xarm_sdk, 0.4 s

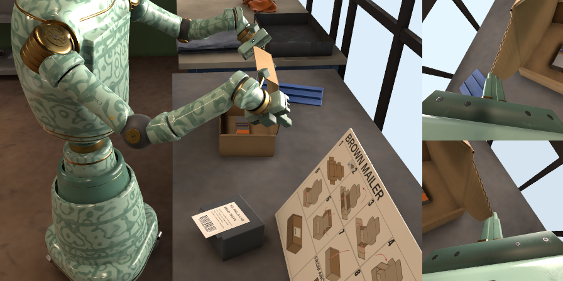R 702 -127 163, 55 51 -67, 81 -14 56, 0. L 619 241 162, 71 -25 -66, -68 -48 -55, 0. Base. Camera 736 -1193 794, -19 81 -55, 97 23 0
right.set_servo_cartesian([701.9, -127.4, 162.9, 139.8, -29.3, 102.6])
right.set_gripper_position(0)
left.set_servo_cartesian([619.1, 241.3, 161.7, -140.1, -30.9, -78.1])
left.set_gripper_position(0)
base.move(0.0, 0.0, 0.0)

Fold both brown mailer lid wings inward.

right.set_servo_cartesian([667.7, -121.8, 158.4, 139.8, -29.3, 102.7])
left.set_servo_cartesian([590.4, 222.9, 157.0, -140.1, -30.8, -78.2])
base.move(-0.1, 0.0, 0.0)
